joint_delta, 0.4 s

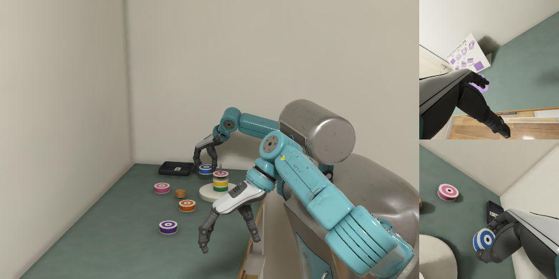R joints 106 130 -74 102 77 -71 29, 262 -714 55, 0 1 -100, 57 -82 -1, 45, tips 15 16 124, 21 75 125, 3 76 125. L joints 147 44 -80 123 97 -98 80, 454 149 205, 0 0 -100, -100 0 0, 96, tips 15 12 123, 21 -106 124, 4 -106 125. Torso joints 122. Base. Camera 808 1217 773, -27 -92 -29, -96 28 -1

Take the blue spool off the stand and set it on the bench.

R510509423505473569513485t501514498i500491499m500494499 B500500500
